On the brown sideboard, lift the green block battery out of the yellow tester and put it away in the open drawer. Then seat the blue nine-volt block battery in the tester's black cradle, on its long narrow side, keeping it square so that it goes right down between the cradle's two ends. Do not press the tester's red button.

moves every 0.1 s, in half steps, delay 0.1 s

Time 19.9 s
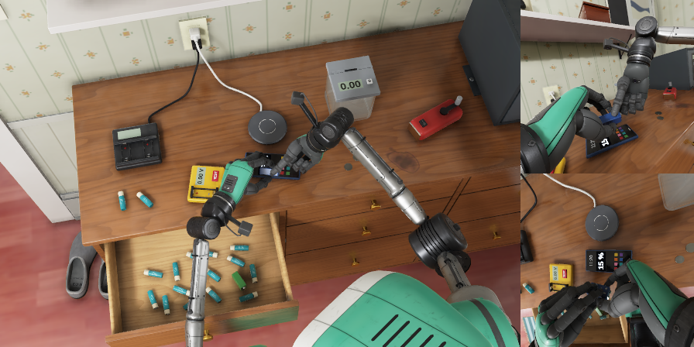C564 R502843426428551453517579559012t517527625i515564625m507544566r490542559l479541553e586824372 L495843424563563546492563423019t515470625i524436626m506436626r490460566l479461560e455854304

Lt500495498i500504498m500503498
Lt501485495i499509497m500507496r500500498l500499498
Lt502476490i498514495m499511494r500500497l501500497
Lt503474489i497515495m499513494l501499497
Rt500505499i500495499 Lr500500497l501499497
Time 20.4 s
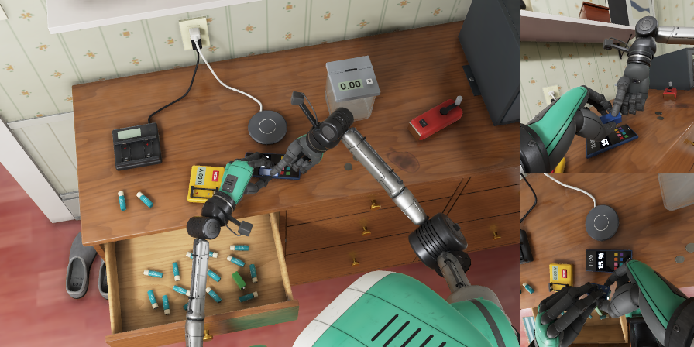C564 R502843426428551452517579559012t517527624i515564625m507544566r490542559l479541553e586824372 L495843424563563546492563423012t515467624i524439626m506440625r490460564l479461558e456854304

Rt500502500i500498500 Lt503475490r500500497
R502498501t500499500i500501500 Li498516494r500500497l500500498
Rt500498500 Lr500500497l500500498
R502498501t500498500i500502500
R503498502t500498500i500502500 Lr500499497l500499498
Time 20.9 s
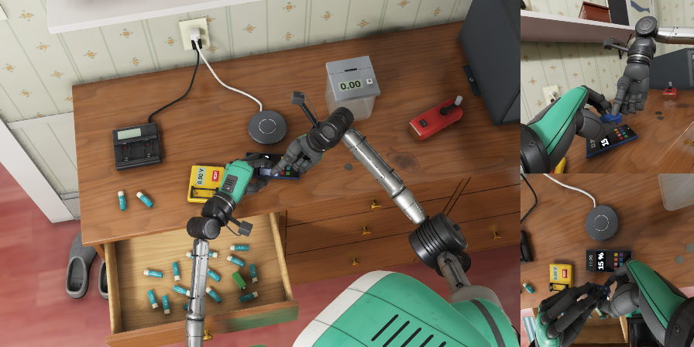C564 R502843426428551453517579559015t517525625i515565626m507544566r490542559l479541553e586824372 L495843424563563546492563423012t515466624i525440626m506440625r490460560l479460554e456854304

R505494503t500495500i500507500m500500501r500500501l500500501
R512490507t499496500m500500502r500500503l500499503
R520486513r500500504l500499504e513484510 Lr499499498l500499498
R524480518m500500506l500499504e520474513
R524476518501502498500t499500500m500500506l501499503e516474513 L498500499
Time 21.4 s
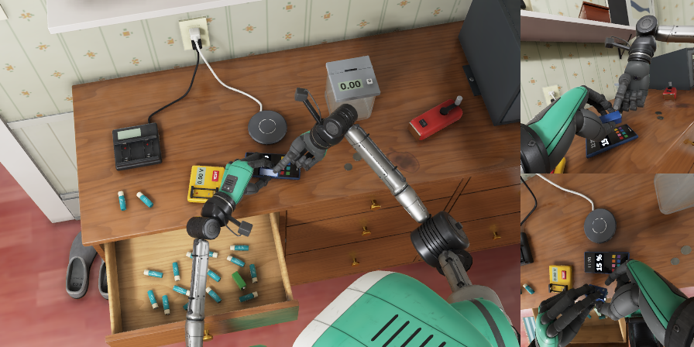C564 R504841427428551453517579559022t516521625i515572626m507544567r490542561l478540556e587822373 L495843424563563546492563423012t515466624i525440626m506440625r490459557l479459552e456854304

R519478515502504497500m500500505r500500502e509482509 L488502498496500500500
R510480510502504497500l500500501 L472502496490498501500
R505488507m500500501l500500501 L446504495483498502500
Rr500499501 L424506492476498505500
R500500500 L407508490472496505500
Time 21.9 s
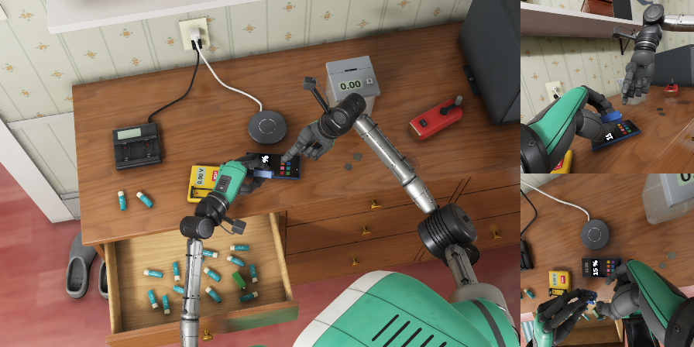C564 R508836431428553455520578560023t515520625i515573626m507544573r490542564l479539559e590817375 L489844423562567542492558419012t515466624i525440626m506440625r490458556l478458551e452852304

Rr500499501 L400510490468496505500
Rr500499501 L397510488468496505500
L398512489468496505500
L412518490472496505500
L431522492477498504500
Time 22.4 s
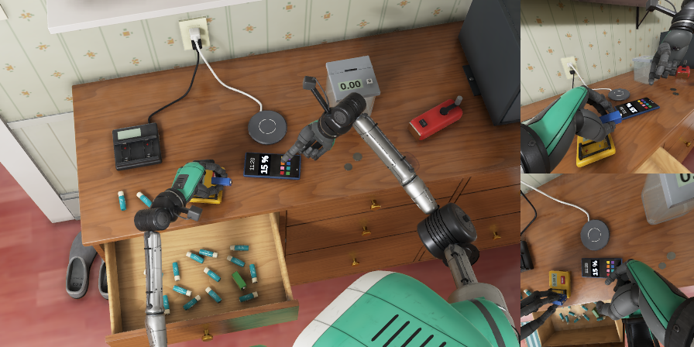C564 R508836431428553455520578560023t515520625i515573626m507543574r490540566l479539559e590817375 L466847420558577525493536407012t515466624i525440626m506440625r490458556l478458551e440843306

L462522495486498504500
L487516499t505475490i496515494r500499500
hold
hold
hold
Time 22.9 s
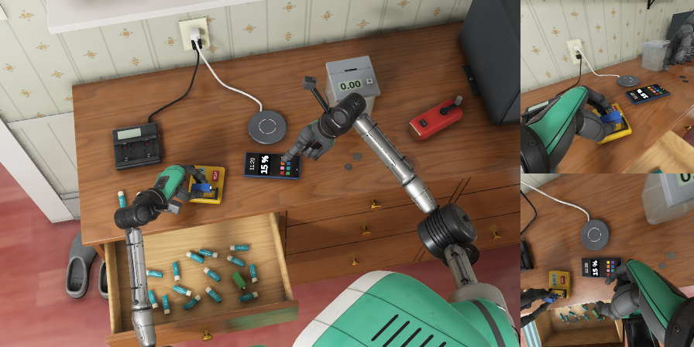C564 R508836431428553455520578560023t515520625i515573626m507543574r490540566l479539559e590817375 L454852418556582515494522403012t515467624i523439626m506440625r490458556l478458551e437840307

hold
L503500499503498502500
L505500498506496506500
L504502497
L501504498
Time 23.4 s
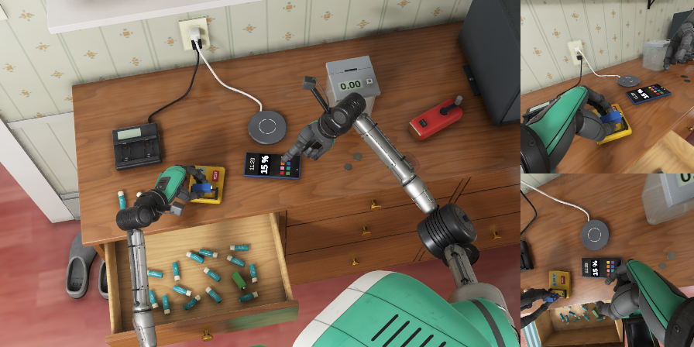C564 R508837431428553455520578560023t515520625i515573626m507543574r490540566l479539559e590817375 L454852418554582518495524403012t516467624i523439626m506440625r490458556l478458551e437840306

L500508500
L500510500
L501510498t503474490r500499500
L501508498
L498504499
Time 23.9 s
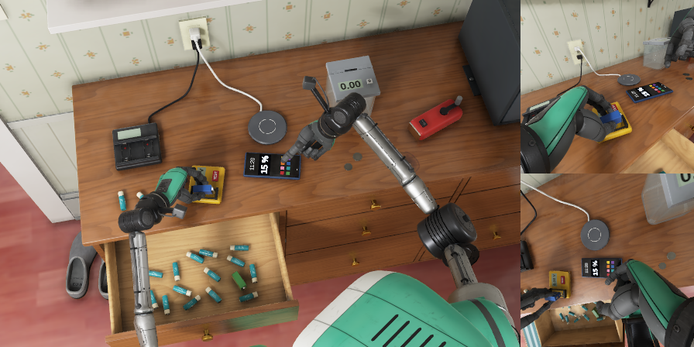C564 R508836431428553455520578560023t515520625i515573626m507543574r490540566l479539559e590817375 L454854418553583518495525403012t516467624i523439626m506441625r490457556l478458551e437841305

L497502501
L496502500
L496502500
L498502499501500503500
L500502500502500508500
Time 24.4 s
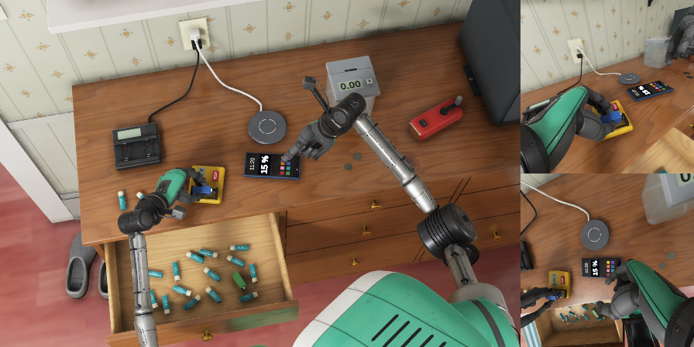C564 R508836431428553455520578560023t515520625i515573626m507543574r490540566l479539559e590817375 L453856418553583519495525403012t515467624i523440626m506440625r490457556l478458551e438841305

L503504499500500512500
L503506499499500513500
L502506497
L501506494495500504500t502475489
L500506496485500503500
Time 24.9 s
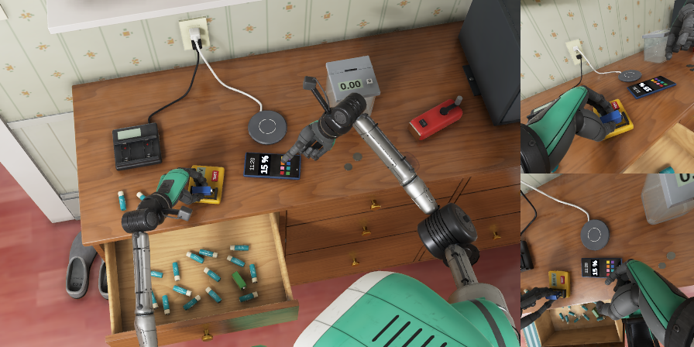C564 R509836431428553455520578560023t515520625i515573626m507543574r490540566l479539559e590817375 L453856418546586519493525403012t515467624i523439626m506440625r490457556l478458551e437841305

L501506503476500503500
L502508508471500502500
L501510510471500502500
L502516505480500503500
L503518502
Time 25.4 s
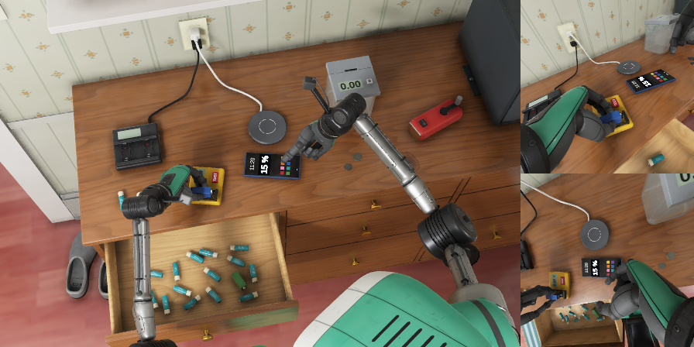C564 R508836431428553455520578560023t515520625i515573626m507543574r490540566l479539559e590817375 L453857418545589503493506400012t515467624i523440625m506441625r490457556l478458551e436836312

L504520500
L505524498
R499500502 L505526498
L505528498
hold
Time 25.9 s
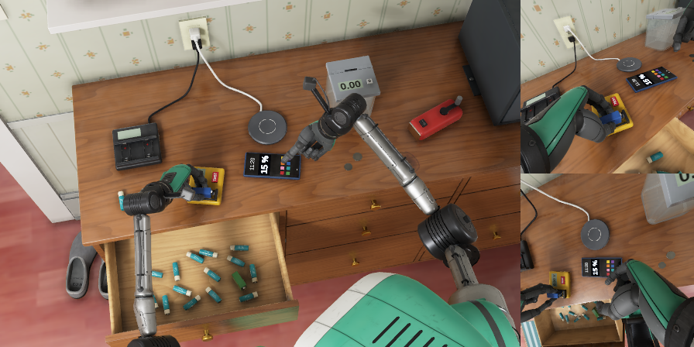C564 R509836431428553455520578560023t515520625i515573626m507543574r490540566l479539559e590817375 L454858419544590501494504400012t515468624i523441625m506441624r490457556l478458551e436836313

hold
L504522497
L503516499
L501510498
L501504498
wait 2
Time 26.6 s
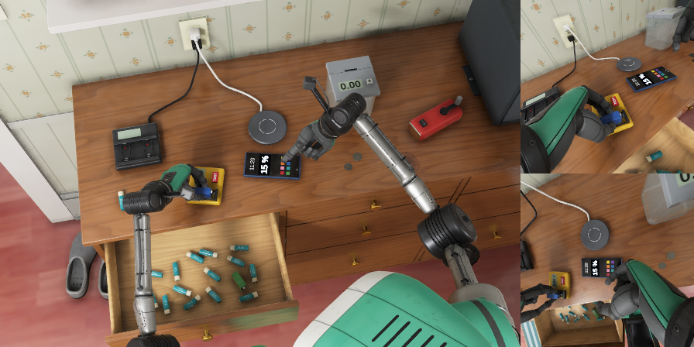C564 R508836431428553455520578560023t515520625i515573626m507543574r490540566l479539559e590817375 L454857418544590500493503400012t514468624i523441625m506441625r490457556l478458551e436836313

L501504498
R500500500
Lt503480493i499510497m500509496
L500502500t501493498i500503499m500503499
Lt500501500i500499500m500499500
Lt500501500
Lt500501500i499498500m500498500
L500498500t500502500i500498500m500497500
L500494500t500505500i500494500m500493501r500501501l500501501
L496482500t500511500i500489500m500486500r500500503
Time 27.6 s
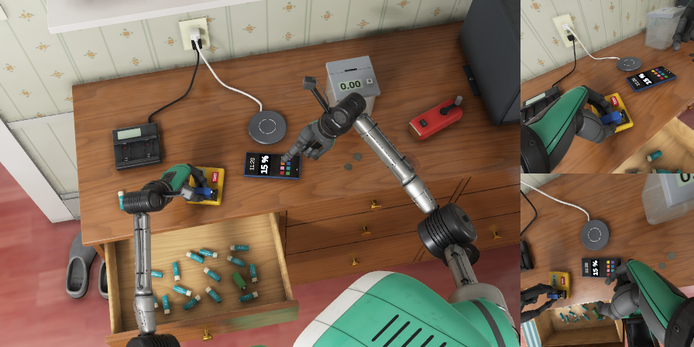C564 R508836431428553455520578560023t515520625i515573626m507543574r490540566l479539559e590817375 L453857418544590499493502400017t515470624i523438625m506439625r490457556l478458551e436836313

L491468500t500512500i500487500m500486500r500501504l501502505
L478452499r500501503l500501504
L463444497499500502500i501495500r500502506l501501506
L452442496498500503500
L450448495498500503500r500501504l501501504
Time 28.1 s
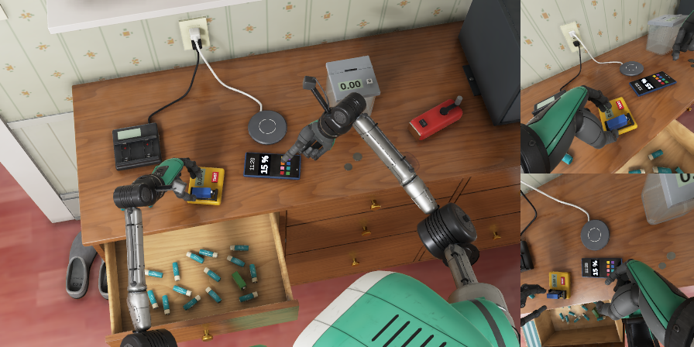C564 R508836431428553455520578560023t515520625i515573626m507543574r490540566l479539559e590817375 L449848418543590499493502400045t514483624i523424625m506423625r490459561l478460556e434832315

L461460497r500500502
L476474498
L489488499r500500501
hold
L500500500
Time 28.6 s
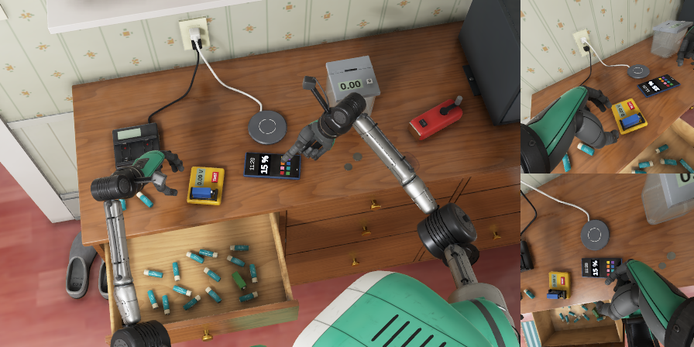C564 R508836431428553455520578560023t515520625i515573626m507543574r490540566l479539559e590817375 L440839417542591498493501400046t514484624i524423625m506423625r490459566l479461560e431827317

hold
hold
hold
hold
hold
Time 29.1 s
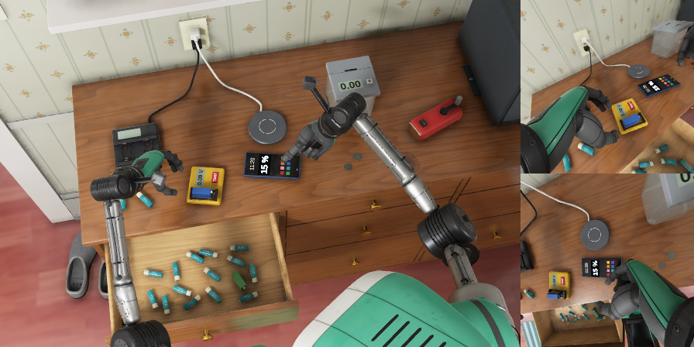C564 R508836431428553455520578560023t515520625i515573626m507543574r490540566l479539559e590817375 L440839418542591498493501400046t514484624i524423625m506423625r490460566l479461560e431827317

hold
hold
hold
hold
hold
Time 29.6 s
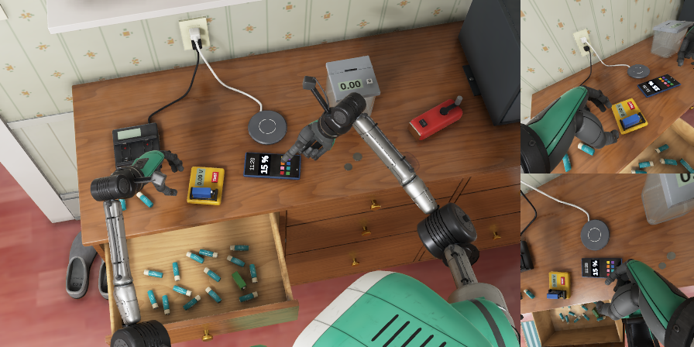C564 R508836431428553455520578560023t515520625i515573626m507543574r490540566l479539559e590817375 L440839418542591498493501400046t514484624i524423625m506423625r490460566l479461560e431827317

done
